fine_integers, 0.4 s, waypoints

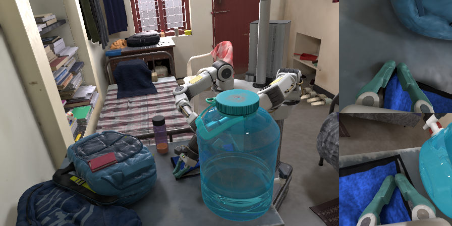R 503 98 22, 6 83 -56, 64 40 66, 0. L 700 -38 19, 61 -32 -72, -46 -89 0, 2. Camera 1311 515 717, -66 -60 -45, -63 77 -11
50272,9816,2225,-9139,-23879,-13028,0,69999,-3811,1874,26811,-6581,10763,223

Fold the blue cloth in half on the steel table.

49987,10357,2156,-8829,-23902,-12950,0,69979,-3829,1446,26878,-6592,10692,35
